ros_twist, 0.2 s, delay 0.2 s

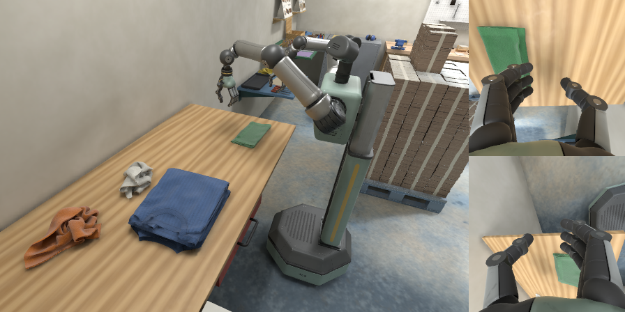R 429 -364 1041, 30 -1 -95, -93 21 -30, 45, tips 0 -32 145, 23 30 147, 0 31 147, -23 31 147. L 614 37 1060, -1 1 -100, 99 -17 -1, 46, tips 0 33 145, 23 -31 147, 0 -31 147, -23 -31 147. Base. Camera 106 1349 1635, 27 -79 -55, -94 -34 3

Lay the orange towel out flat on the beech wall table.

right_twist: {linear: {x: 0.002, y: 0.002, z: 0.000}, angular: {x: 0.00, y: 0.00, z: 0.00}}
right_gripper: {position: 0.045}
right_thumb: {thumb_x: 0.000, thumb_y: 0.000, thumb_z: 0.000}
right_index: {index_x: 0.000, index_y: 0.000, index_z: 0.000}
right_middle: {middle_x: 0.000, middle_y: 0.000, middle_z: 0.000}
right_ring: {ring_x: 0.000, ring_y: 0.000, ring_z: 0.000}
left_twist: {linear: {x: 0.002, y: 0.002, z: -0.001}, angular: {x: 0.00, y: 0.00, z: 0.00}}
left_gripper: {position: 0.046}
left_thumb: {thumb_x: 0.000, thumb_y: 0.000, thumb_z: 0.000}
left_index: {index_x: 0.000, index_y: 0.000, index_z: 0.000}
left_middle: {middle_x: 0.000, middle_y: 0.000, middle_z: 0.000}
left_ring: {ring_x: 0.000, ring_y: 0.000, ring_z: 0.000}
cmd_vel: {linear: {x: 0.132, y: 0.192}, angular: {z: 0.22}}
